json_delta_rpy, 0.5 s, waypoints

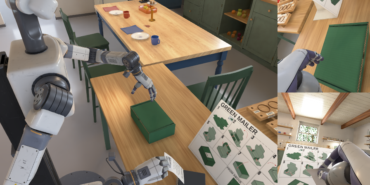R 404 -400 982, 84 29 -45, 53 -36 76, 0, tips 15 42 123, 17 52 125, 6 45 63, -10 43 56, -22 42 51. L 501 60 934, -14 11 -98, -74 65 18, 96, tips 15 13 123, 22 -106 124, 4 -107 125, -12 -107 121, -28 -103 103. Base. Camera 123 -854 1700, 29 74 -60, 93 -38 -2

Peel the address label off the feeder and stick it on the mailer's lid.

{"right": {"thumb": {"thumb_x": 3.0, "thumb_y": 6.1, "thumb_z": -2.0}, "index": {"index_x": 1.1, "index_y": -8.1, "index_z": -3.0}, "middle": {"middle_x": 0.0, "middle_y": -0.3, "middle_z": 0.6}, "ring": {"ring_x": -0.2, "ring_y": 0.2, "ring_z": -0.3}, "little": {"little_x": 0.7, "little_y": -0.8, "little_z": 0.6}}, "left": {"thumb": {"thumb_x": 0.1, "thumb_y": 0.1, "thumb_z": 0.0}, "index": {"index_x": 0.0, "index_y": -0.1, "index_z": 0.0}, "middle": {"middle_x": 0.0, "middle_y": 0.2, "middle_z": 0.0}, "ring": {"ring_x": 0.1, "ring_y": 0.0, "ring_z": -0.2}, "little": {"little_x": -0.3, "little_y": -1.4, "little_z": -0.8}}}
